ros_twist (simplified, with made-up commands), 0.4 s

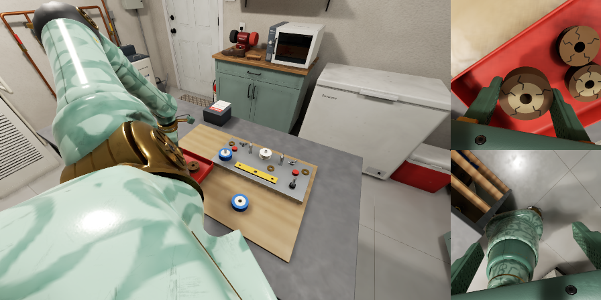R 374 -171 164, 0 0 -100, 0 -100 0, 110. L 138 645 70, 1 -1 -100, -21 -98 1, 57. Base. Head 64 42. Camera 85 75 574, 32 66 -68, 90 -44 0

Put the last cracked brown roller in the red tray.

right_twist: {linear: {x: 0.000, y: 0.000, z: 0.000}, angular: {x: 0.00, y: 0.00, z: 0.00}}
right_gripper: {position: 0.110}
left_twist: {linear: {x: -0.015, y: 0.013, z: -0.017}, angular: {x: 0.02, y: 0.00, z: 0.04}}
left_gripper: {position: 0.047}
cmd_vel: {linear: {x: 0.000, y: 0.000}, angular: {z: 0.000}}
head: {pan: 0.00, tilt: 0.00}
